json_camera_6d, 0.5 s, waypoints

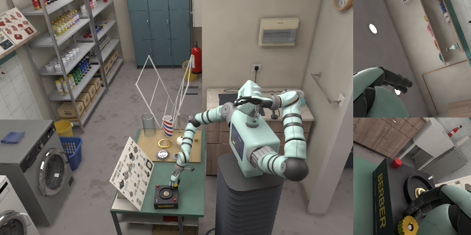R -6 448 1825, 5 81 58, -71 44 -55, 31, tips 13 17 104, 20 61 105, 5 61 105. L 273 -21 1107, -69 59 -41, 71 66 -24, 81, tips 13 10 103, 18 -89 104, 3 -90 105. Base. Camera 2340, -6 -82 -57
{"right": {"position": [-0.006, 0.448, 1.825], "rotation": [0.699, 0.388, -0.601, -0.713, 0.439, -0.546], "gripper": 0.031, "thumb": [0.013, 0.017, 0.104], "index": [0.020, 0.061, 0.105], "middle": [0.005, 0.061, 0.105]}, "left": {"position": [0.273, -0.021, 1.107], "rotation": [-0.129, 0.461, 0.878, 0.708, 0.663, -0.244], "gripper": 0.081, "thumb": [0.013, 0.010, 0.103], "index": [0.018, -0.089, 0.104], "middle": [0.003, -0.090, 0.105]}, "base": [0.000, 0.000, 0.000]}

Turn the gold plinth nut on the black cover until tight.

{"right": {"position": [-0.009, 0.446, 1.825], "rotation": [0.845, 0.265, -0.464, -0.531, 0.511, -0.676], "gripper": 0.031, "thumb": [0.013, 0.017, 0.104], "index": [0.020, 0.061, 0.105], "middle": [0.005, 0.061, 0.105]}, "left": {"position": [0.272, -0.021, 1.107], "rotation": [-0.129, 0.462, 0.878, 0.708, 0.663, -0.245], "gripper": 0.081, "thumb": [0.013, 0.010, 0.103], "index": [0.018, -0.089, 0.104], "middle": [0.003, -0.090, 0.105]}, "base": [0.000, 0.000, 0.000]}
